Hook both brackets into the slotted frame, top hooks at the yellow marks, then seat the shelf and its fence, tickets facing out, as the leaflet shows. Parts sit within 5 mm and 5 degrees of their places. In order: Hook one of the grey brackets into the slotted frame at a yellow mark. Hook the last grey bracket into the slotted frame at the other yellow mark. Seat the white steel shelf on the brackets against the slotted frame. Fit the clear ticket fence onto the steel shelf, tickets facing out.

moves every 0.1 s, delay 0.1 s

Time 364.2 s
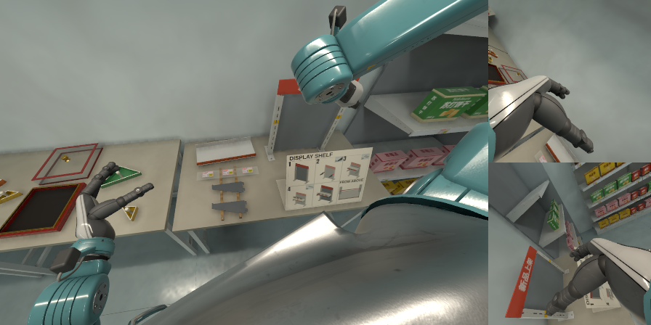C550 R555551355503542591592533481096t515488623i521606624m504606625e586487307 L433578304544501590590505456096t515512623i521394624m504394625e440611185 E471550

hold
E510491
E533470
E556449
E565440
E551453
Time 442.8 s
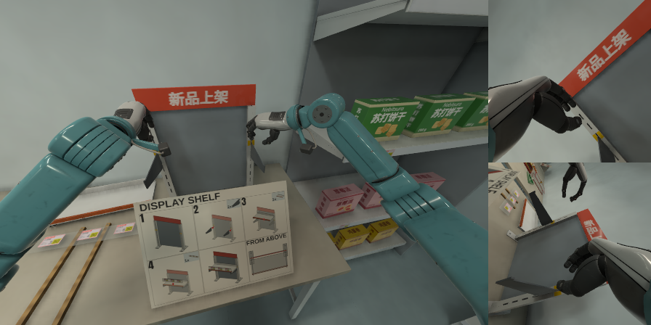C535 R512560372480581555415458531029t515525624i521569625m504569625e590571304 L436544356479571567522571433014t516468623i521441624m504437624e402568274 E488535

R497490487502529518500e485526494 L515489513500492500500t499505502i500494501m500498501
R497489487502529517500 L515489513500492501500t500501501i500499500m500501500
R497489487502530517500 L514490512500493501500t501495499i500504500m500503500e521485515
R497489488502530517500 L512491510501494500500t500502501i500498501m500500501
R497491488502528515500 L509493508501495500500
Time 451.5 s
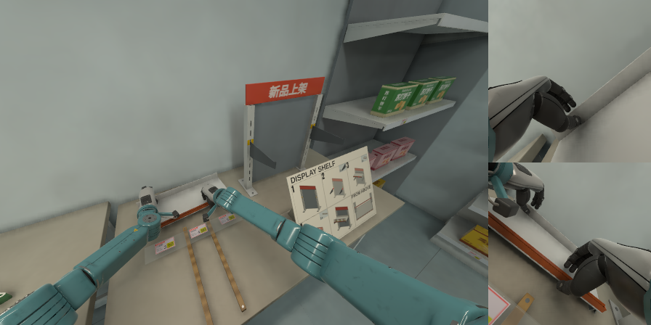C535 R460639373476594525447466578030t515524624i521569625m504569625e540591296 L398636376463570561539571442020t515471624i521436625m504436625e414592265 E488535

R500503500
L500501500
R500500500
Rt500503500i500498500m500497500 L500501500t500498500i500503500m500503500
Rt500505500i500496500m500495500 Lt500496500i500505500m500505500
Rt500505500m500495500 Lt500496500i500505500m500505500
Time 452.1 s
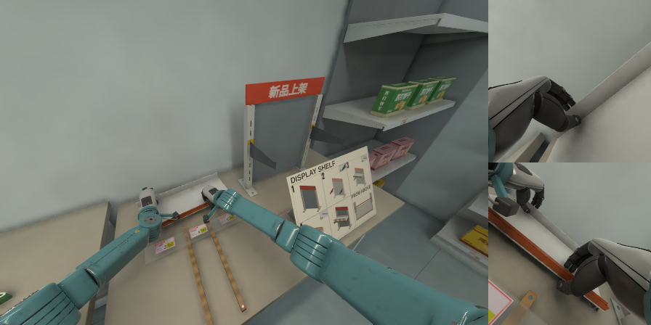C535 R460639373476594526447465578027t516526624i521568625m504568625e540591296 L398636376463571560539571441016t515468624i521437626m504437625e415592266 E488535

Rt500505500i500496500m500495500 Lt500501500i500506500m500505500
Rt500504500i500496500m500495500 Li500506500m500505500
Rt499504500i500496500m500495500 Li500506500m500505500
Rt499500500i500496500m500495500 Li500503500m500506500
Ri500496500m500494500 Lt500499500i500503499m500501500
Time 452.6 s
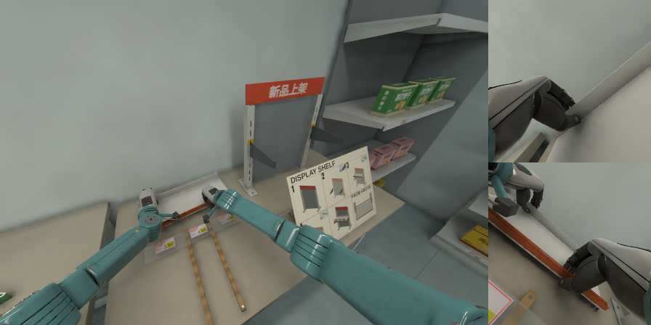C535 R460639373476594526447465578015t515531625i521562625m504560626e540591296 L398636376463571561539571441009t515469624i521444626m504445626e415592266 E488535

Ri500496500m500494499 Lt501485495i499511495m500504497
Ri500496500m500494499 Lt503472489i498520491m501507495
Ri500495500m500494499 Lt505465483i498525487m501511493
Ri500495500m500499499
Rt500503499i500498500m500498499 Lt504468484i496525487m500511494
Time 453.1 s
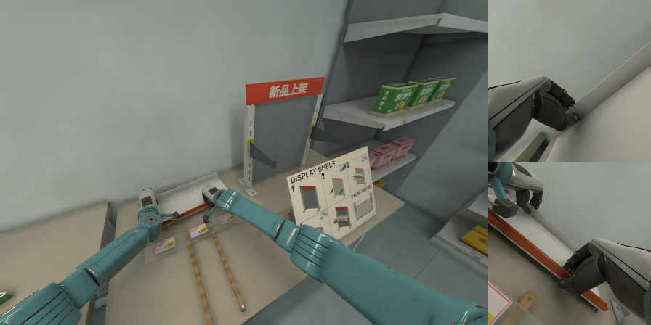C535 R460639373476594526447465577012t515529625i521556626m504556626e540591296 L398636376463571560540570441002t515463623i522446625m505447624e415592266 E488535

Rt502517495i499492496m500494497 Lm500512494
Rt503530489i498483492m500489495
Rt505538482i498477487m501485492
Rt504534483i499476487
Rt504533484i500475487m501484492
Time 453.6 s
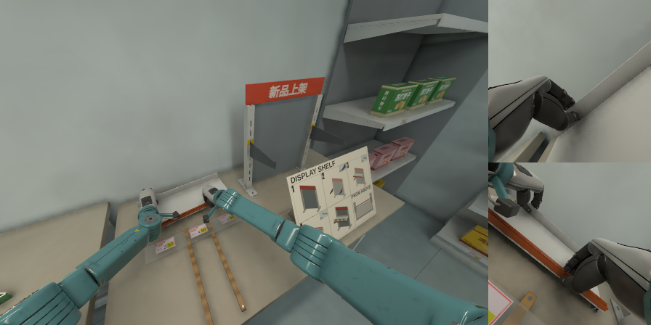C535 R460639373477594526447466578005t516536623i521556625m507556625e540591296 L397636376463571560540570441000t515463623i522447625m507448625e415592266 E488535

hold
hold
hold
R500491500 L501489500
R500479500 L501477500
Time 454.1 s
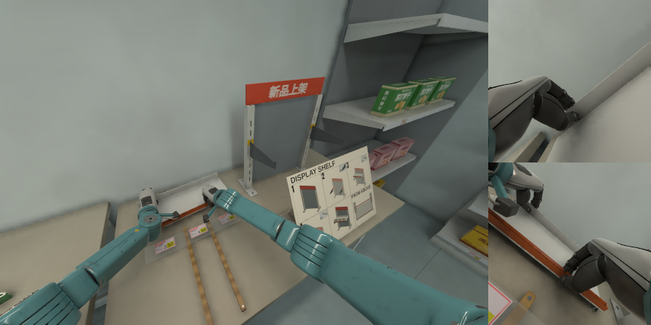C535 R461638372477594525447467578005t516535624i521555625m509555626e540591296 L398635376464571560540570441000t515463623i522447625m507448625e414592265 E488535

R500466500 L501468499
R503459497500501501500t504535483i499478488m496485492 L503463497
R507458494 L507461494501501501500e480492493
R511458490500501500500 L511460492e480491493
R516458486500501500500 L516460489501502501500t505469485i497522488m498511493
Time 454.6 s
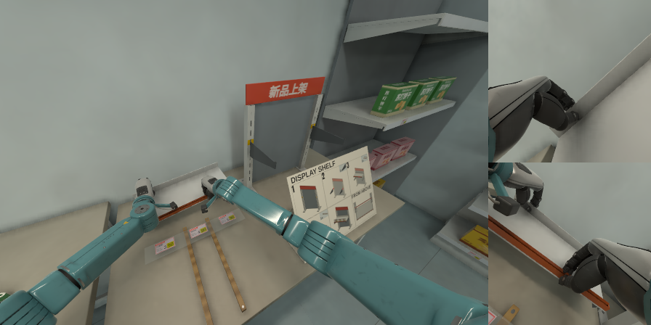C535 R463622371477594526448466578005t516534624i521553625m509554625e548590298 L400618374464571560540570441000t516463623i522449625m507449625e404589261 E488535

R521458483 L521460487501502500500
R524459481500502501500e526498504 L524460485501502500500
R525459480 L525461485501502501500m496512492
R525459479499502500500t505536482m496485492 L525461485501502501500
R524459479499502500500 L525461484501502501500e496492504
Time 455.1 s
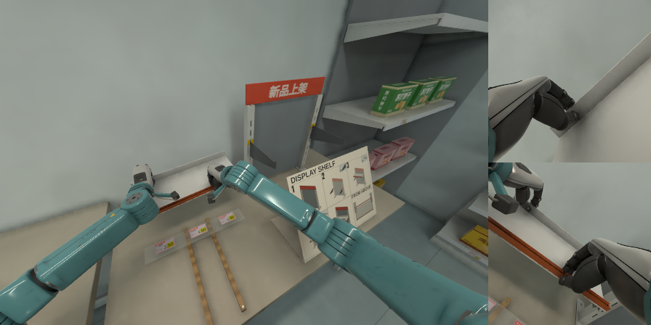C535 R475600361478594527451465580005t515533624i521553625m509554625e561589300 L412597367466571561538570439000t517462623i522449625m509449624e399586259 E488535

R525459480499502500500 L525460484501502501500
R525459480499502500500 L525460485501502501500
R525459480500502500500 L526460485501502500500
R525459480500502500500 L525460485501502500500e505489512
R526459481499502500500 L526461485501502501500e507488515
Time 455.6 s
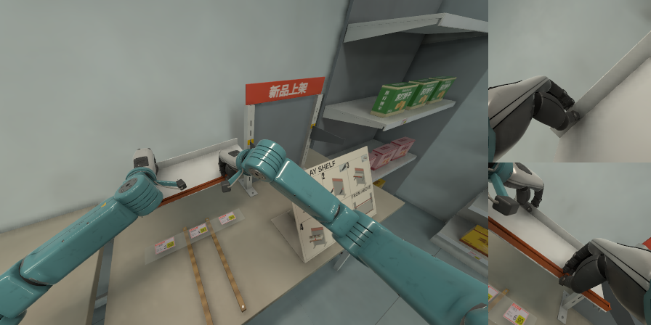C535 R489578350479594528454465582005t515534624i520554625m508554625e568584303 L427574358469571563535570438000t517462623i522449624m509449624e400581264 E488535

R528460483499502500500 L528462487501502501500e511487518
R532463488499502500500 L532464492
R535466494500502500500 L536467497501502501500
R539475505 L539477507i497521489m497513492
R539484515499501501500 L539486516
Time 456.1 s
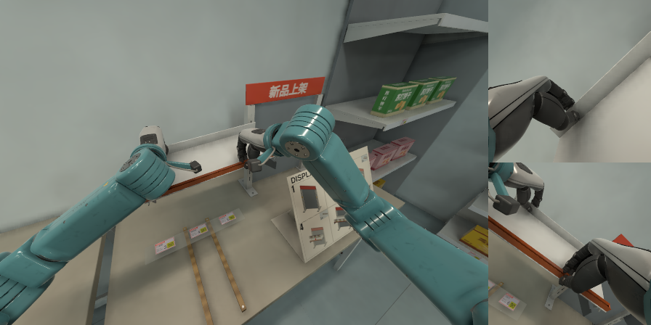C535 R504561345480594529456465583005t515534624i520553625m508554625e577577306 L442558355471571564533570437000t517462623i522449625m508449624e411575276 E488535

R534492518t507536482e526494495 L533493518e529489518
R525495514 L524496514m501509495
R512496507 L511498507m502507496
R504497502 L503499502
Lm502509495
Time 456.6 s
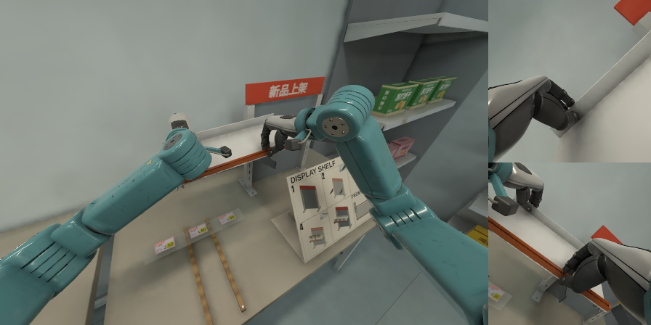C535 R517558351479594528457466583005t515534624i520553625m508554625e585575304 L455555362471571564533570437000t516462623i522448625m503449625e421571281 E488535

hold
Lt504470485m501510494 B500499500
B500494500
B499484501
B498473501
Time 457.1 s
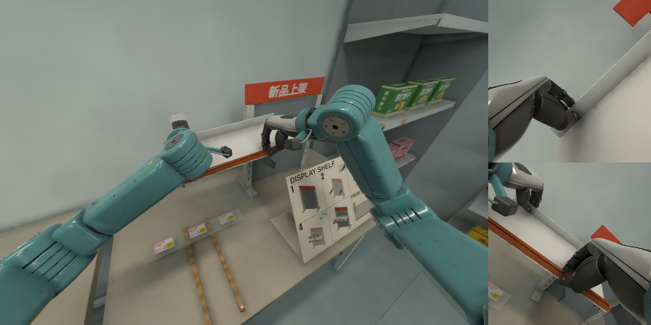C535 R517558351480594528457466583005t515534624i520553625m508554625e584575304 L455555362471571564533570437000t517462623i522448625m502449625e420571281 E488535

Lm503508495 B497462502
B497453502
B497447503
Lt503470485m502510493 B497442503
B496438503
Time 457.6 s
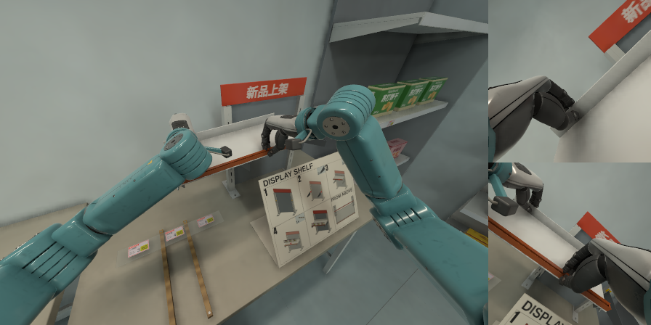C535 R517558351480594528457466583005t515534624i520553625m508554625e582575303 L455555362471571564533570437000t517462623i522448625m506448624e417571281 E488535

B496436503
Lm499512492 B496437503
B496440503
B497445503
Lt503470485m503509495 B497451502
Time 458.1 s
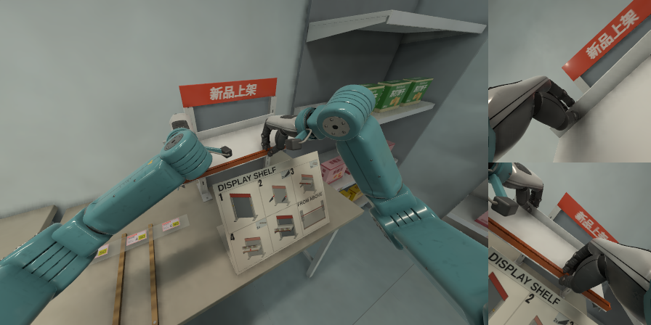C535 R517558351480594528457466583005t515534624i520553625m508554625e584575304 L455555362471571564533570437000t516462623i522448625m501449624e420571281 E488535

B497459502
B498468502
Lm501511493 B499479501
B499490500
hold
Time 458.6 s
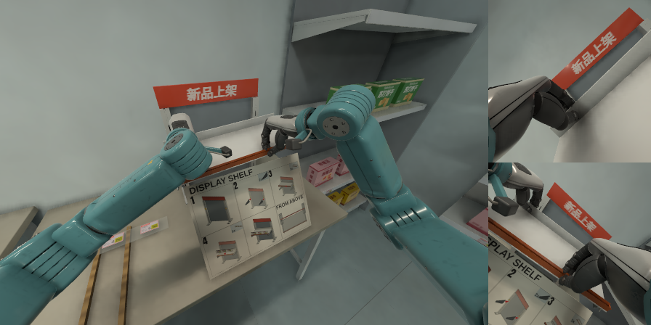C535 R517558351479594528457466583005t515534624i520553625m508554625e584575304 L455555362471571564533570437000t517462623i522448625m505448624e420571281 E488535

hold
hold
hold
Rt508536482i499479489
hold
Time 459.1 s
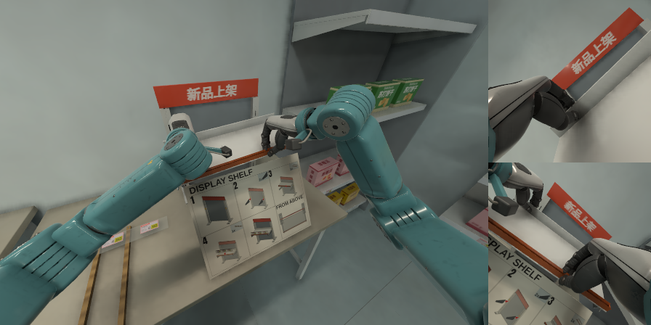C535 R517558351480594528457466583005t516534624i521553625m508554625e585575304 L455555362471571564533570437000t517462623i522448625m505448624e421571281 E488535

Lt501471485
hold
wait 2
R497499509498500500500 L497500509499500500500
R494499521497500500500 L493500520498500501500
R491499530496500501500 L490501530497500501500
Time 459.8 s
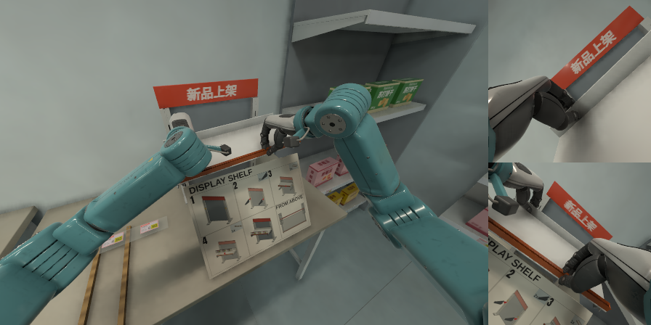C535 R516558356480595526456468584005t516534624i521553625m508554625e583574306 L454555366471573562533569435000t516462622i522448625m505448624e421570282 E488535

R489500534495500501500 L489501534496500501500
R489499535495500501500 L489500535496500501500
R489499536496500501500 L489500535496500501500
R489500535496500502500 L489502534497500501500e512481508
R490503532496500502500 L490504531497500502500e512481507
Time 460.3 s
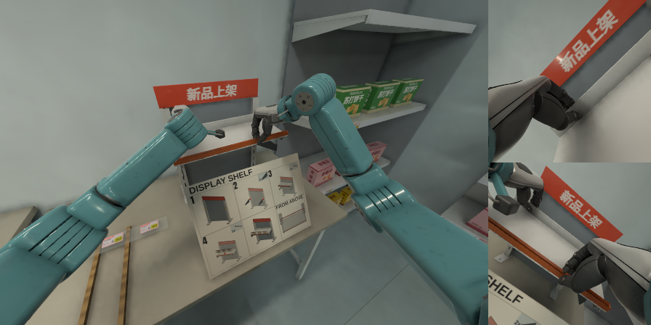C535 R509560376478596516456476587005t516534624i521553625m508554625e573567311 L447557386470578554533562429000t516462622i522448625m505448624e427562286 E488535

R492508525497500501500 L492508524
R494512517 L494513517500500501500
R496514510 L496515511
R497514506 L497514506
R499508503 L498509502
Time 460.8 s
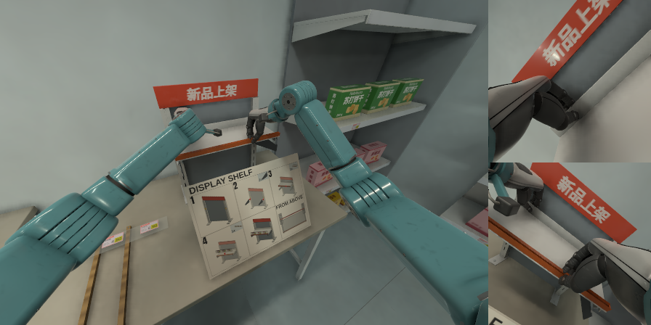C535 R506566383478597514456477587005t516534624i521553625m508554625e568567311 L444564392469579553533561428000t516462622i522448625m505448624e432559287 E488535

hold
R500498499
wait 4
R500498499
hold
R500498499
hold
hold
R500502501 L500503502
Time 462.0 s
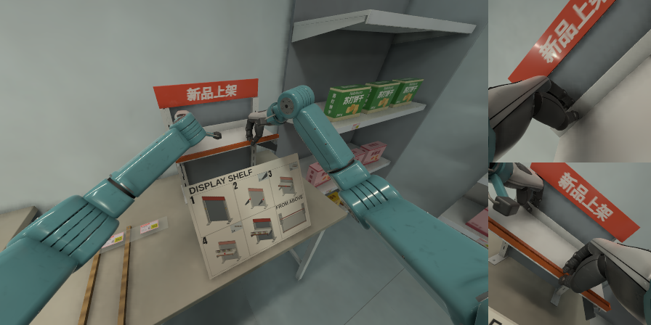C535 R506567383478597514456477587005t516534624i521553625m508554625e568568311 L444565393469579553533561428000t516462622i522448625m505448624e432560287 E488535

R499506503 L499507504
R498508504 L499509504
R498507503 L499508503
R499505502 L499506503501501501500
R499503502t507537481 L499505502
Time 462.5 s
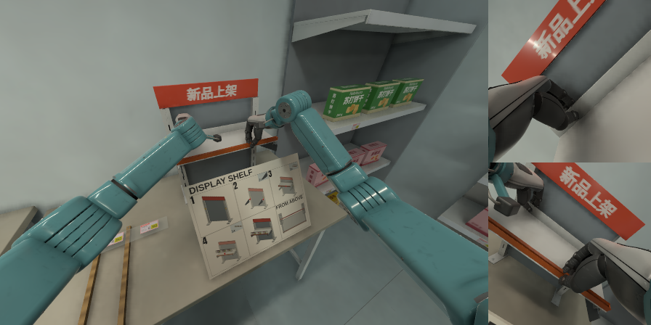C535 R506571384478597514456477587005t516534624i521553625m508554625e567569311 L444569395469579553533561428000t516462622i522448625m505448624e433561287 E488535

R499503501 L499505501
R499504500 L499506500
R500505499 L500507500
R500505499 L500507500
hold
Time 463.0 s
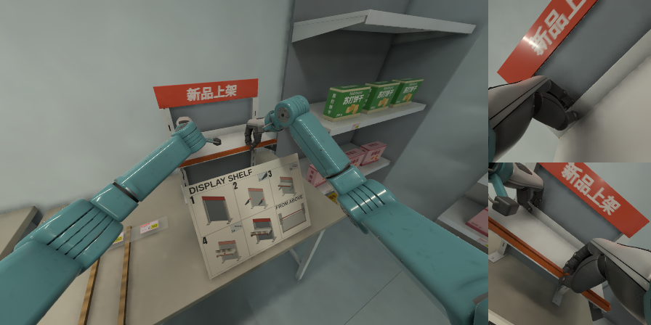C535 R505574385478597514456477587005t516534624i521553625m508554625e568571310 L444571395469579553532561428000t516462622i522448625m505448624e433562287 E488535

L500501500t500471486
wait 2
R500501500t504520493i500489495m498491496 L500501500499500500500t500485494i498511495m500506497
Rt500499500i500499500m500499500 Lt501500500i500501500m500501500
Ri500501500m500501500 Lt500501500i500499500m500499500
Rt500499500i499502500m501502500 Lt500502500i501499500m500498500
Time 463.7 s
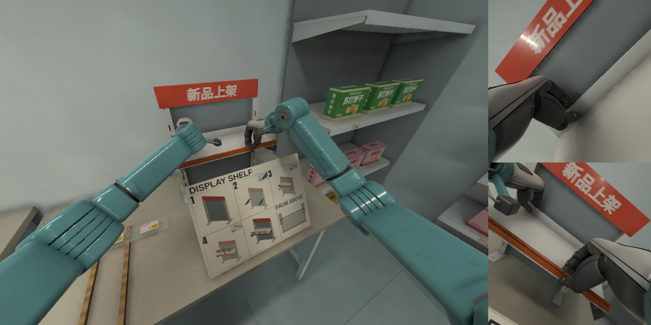C535 R505574385478596515456477587007t516532625i521554625m507554625e568571310 L444572395469579552533560427001t516463623i521446625m505448625e433562287 E488535

Rt500499500i499502500m501502500 L500501500501500500500i500499499m500498499
Rt500498500i500502500m501503500 Lt500503500i500499500m500497500
Rt500493499i500509500m500511500 Lt500504500i500497500m500495500
Rt500492499i500511500m499514500 L499500501t500504500i500497500m500495500
Rt500496500m497510500 Lt500502500m501494501
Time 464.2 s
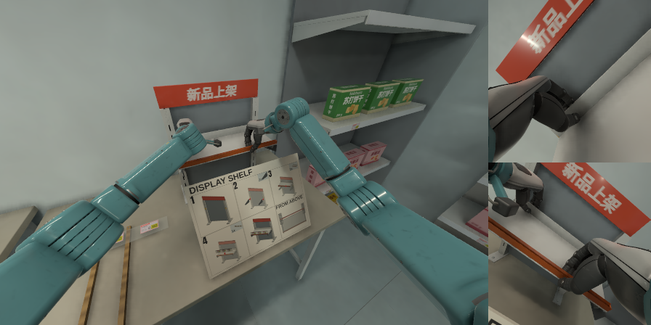C535 R505575385478596514456477587023t515526624i521563625m508564625e568571310 L444572395469579553533561428007t516467622i522443625m505446623e433563287 E488535

Ri500505500 Lt500501500i500499500m501493501
Rm497500501 Lm501493502
Rt500501500 Lm500492502
Lm500492503
Lm500491503
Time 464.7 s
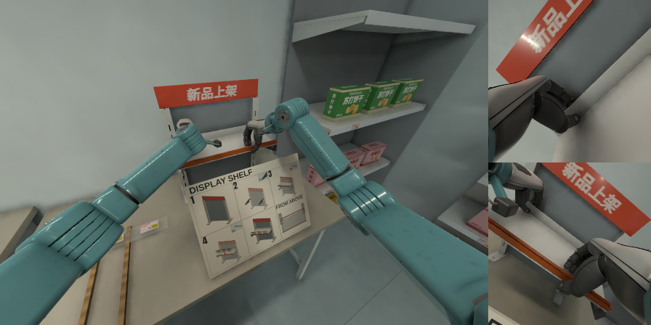C535 R505575385478596514456477587028t515525624i521568625m504568626e567571310 L444572395469579553533561428008t516467622i522442625m506445622e433563287 E488535

R500497500 L500493500
R501491499 L502483497m501491504
R502483497 L502473488t500499501m501491504
R504477494501501500500 L500469477t500498500
R509476490503502500500 L495472466t500499501i500498500m499499500e472503494
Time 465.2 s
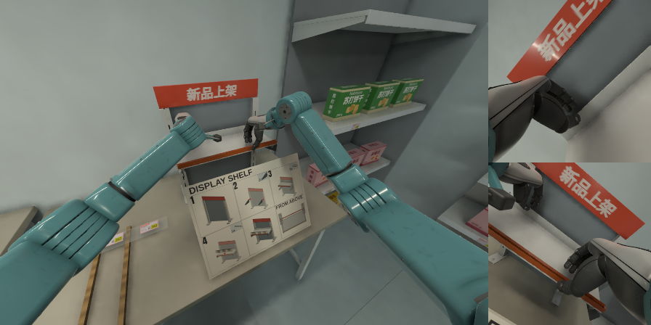C535 R507567383478596516457476587028t515525624i521568625m504568626e568569311 L444561387469579554533561428013t516466623i522442625m506436627e429562286 E488535

R516477486506503501500 L488479457499500500500t499501501i500497500m498502499e464508489
R521480482509504502500 L478486454498501499500e460511485
R525483479512505502500 L469490456498501498500i499498500m499502499e459510481
R527485477512506501500 L463493460497501498500e459508478
R527485477512506501500 L459494462497501498500e460506476
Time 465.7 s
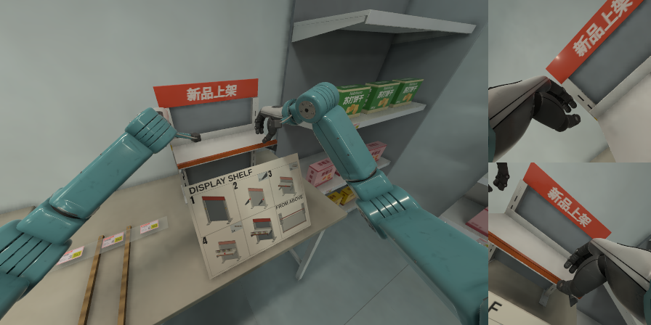C535 R518558374477591534465460585028t515525624i521568625m504568626e580573307 L432555367472580552532559426014t515468624i521439625m504438625e408567278 E488535

R527486478512506502500 L458495464497501498500e460505473
R527486478513506502500 L457495464496501497500
R527485478513506502500 L457495464496502497500
R527485478512505502500 L458494464497502497500
R525487480511505501500 L459495465497501498500
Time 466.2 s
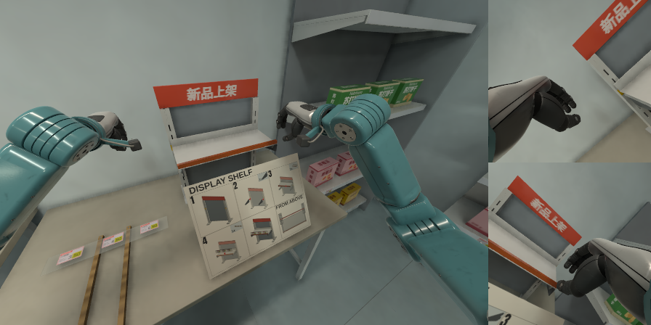C535 R534548362479578559476438575028t515525624i521568625m504568626e595578297 L408552345478584549533553422014t515468624i521438625m504438625e388569261 E488535

R522489483510505501500 L460495466497501498500
R517491487508504501500 L466496471498501498500e474493464
R513493490506503501500 L475497478498501499500
R509496494 L485498487
R504499498501501500500 L494499495499500499500
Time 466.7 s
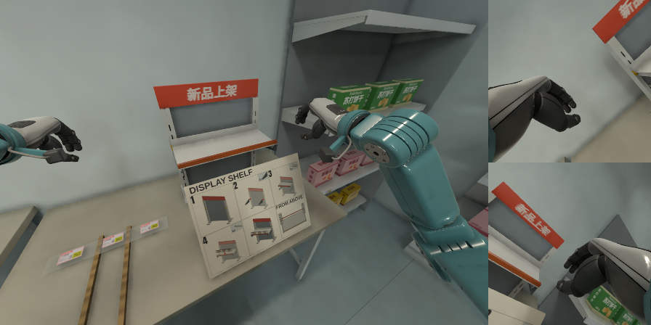C535 R541544357481571568481429568028t515525624i521568625m504568626e602580291 L395551333481586547532551420014t515468624i521438625m504438625e377566245 E488535

L498500499
hold
hold
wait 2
R500501501
hold
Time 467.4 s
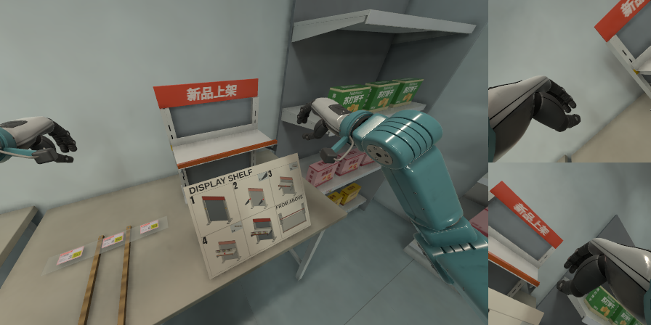C535 R541544357482571568481429568028t515525624i521568625m504568626e602580291 L394551333481587546533550420014t515468624i521438625m504438625e377566245 E488535

hold
hold
L499509500499500500500t500507500i500493500m500494500
L497519500497500499500t500513500i500488500m500488500
L495529500494499497500t500517500i500483500m500483500
L493537500493499497500t500518500i500482500m500482500
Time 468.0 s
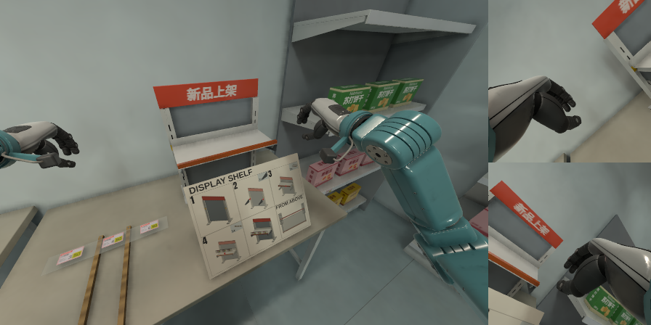C535 R541544357482571568481429568028t515525624i521568625m504568626e602581290 L394556333482588543534547418031t515476624i521430625m504430625e377568242 E488535

L492544499492499497500t500518500i500482500m500482500
L491549499491499496500t500517500i500484500m500484500
L492550499491499495500
L492550499491498496500t500506500
L492549499491498496500
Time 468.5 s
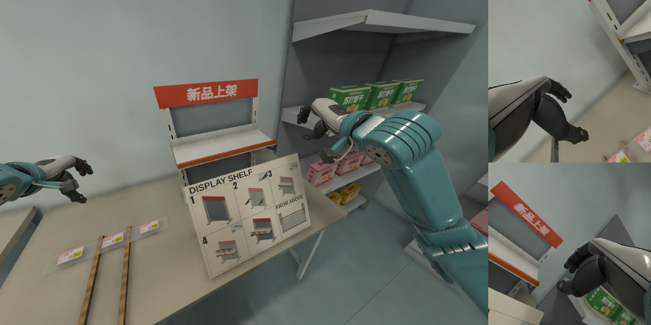C535 R541544357482571568481429568028t515525624i521568625m504568626e602581290 L389584332489596527539529413079t515500624i521406625m504406625e377575236 E488535

L492549500491499496500e502508495
L492547500491499496500
L492545499492499497500
L494544499492499497500
L493542499492499497500
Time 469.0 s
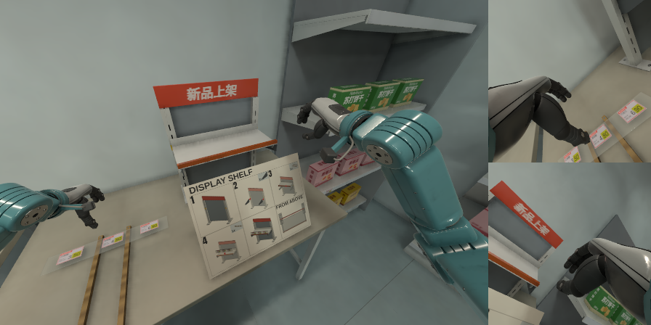C535 R541544357482571568481429568028t515525624i521568625m504568626e602580291 L385609331495599511542512410080t515501624i521406625m504406625e379580234 E488535

L493541500492499496500
L493540499493499497500
L494538499494499497500
L495536499494499497500
L496529500495499498500
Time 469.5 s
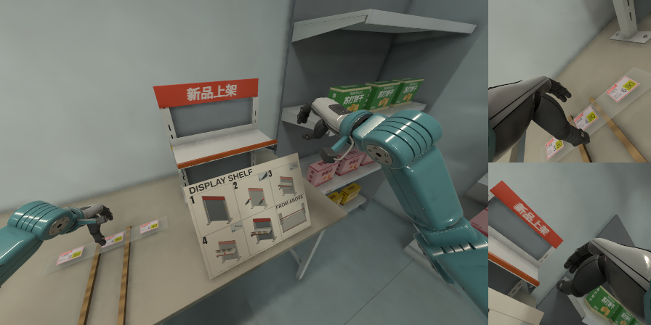C535 R541544357482571568481429568028t515525624i521568625m504568626e602580291 L383628330501600499544499410080t515501624i521406625m504406625e383585236 E488535

L497520500497499499500
L498510500
L499503500499500500500
L500500500
hold
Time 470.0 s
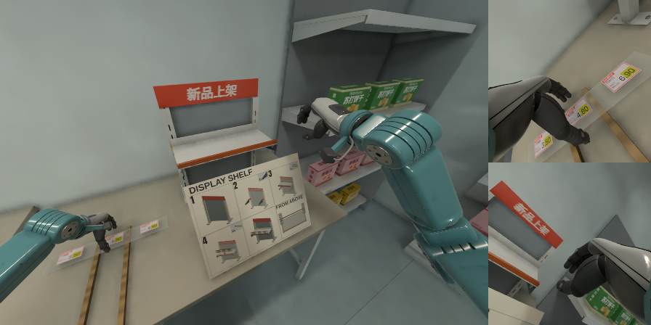C535 R541544357482571568481429568028t515525624i521568625m504568626e602580291 L382635330503600494544494411080t515501624i521406625m504406625e385586238 E488535

hold
hold
L500507500
L500514500500499500500
L500517500
L500514500
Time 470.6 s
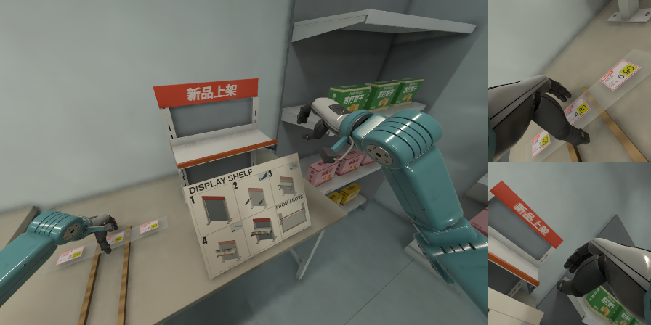C535 R541544357482571568481429568028t515525624i521568625m504568626e602580291 L381639330503600494545494411080t515501624i521406625m504406625e386588238 E488535

L500508500
L500503500
hold
hold
Lt500493500i500506500m500505500
Lt500488500i500512500m500511500
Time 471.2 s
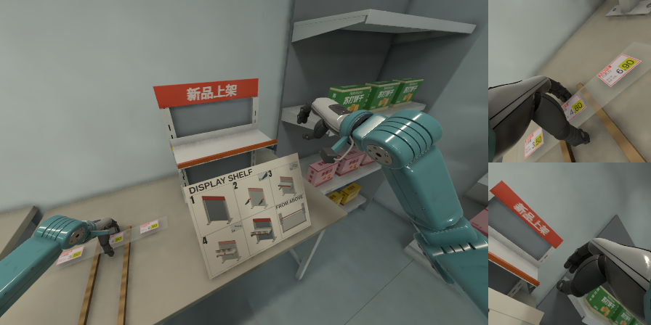C535 R541544357482571568481429568028t515525624i521568625m504568626e602580291 L382642330503600495545494411078t515500624i521407625m504406625e386589238 E488535

Lt500487500i500512500m500512500
Lt500488500i500512500m500512500
Lt500489500i500508500m500512500
Lt500501500i500501500m499500500
Lt501494500i500503500m500498500
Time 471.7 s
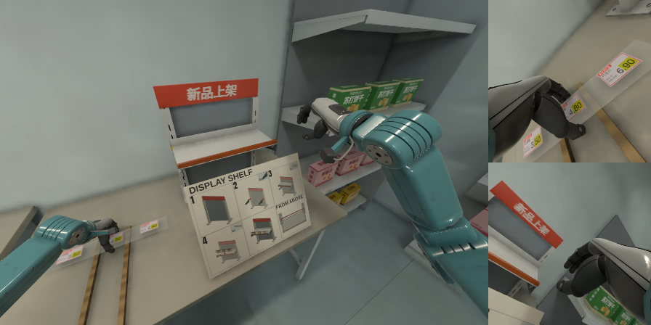C535 R541544357482571568481429568028t515525624i521568625m504568626e602580291 L382642330503600494545494411050t515487624i521420625m504423626e386589238 E488535

Lt501488499i500507499m500499499
Lt502483498i500511499m500504499
Lt501485498
Lt501483497i499514498m500507499
Lt501483497i499515498m500506499
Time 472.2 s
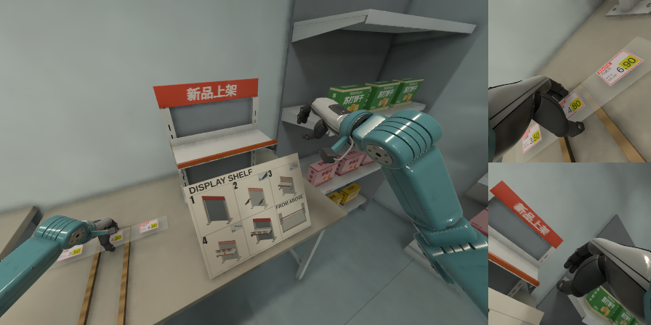C535 R541544357482571568481429568028t515525624i521568625m504568626e602580291 L382642330503600494545494411045t515483624i521422625m504424624e386589238 E488535

Lt502482497m500505499
Lt502483497i500512499m500505500
Lt501489497i500507499m500506500
L499499499502500497500t500492498i500506499m500506500
L499497499505500491500t499494499i500506499m500506500
